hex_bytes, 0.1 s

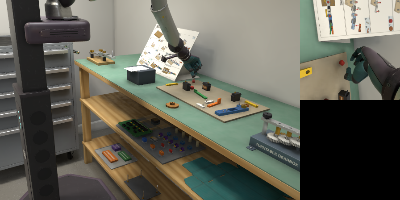R 264 406 1440, 52 84 -14, 30 -3 95, 14, tips 18 27 106, 17 68 108, 7 43 74, -10 40 66, -21 39 60. Base. Camera 1301, 1 36 93, 100 -4 0

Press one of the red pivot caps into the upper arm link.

7FC7FA8018037E77F8DA3800800800800800800800800800800800800800800800800800800
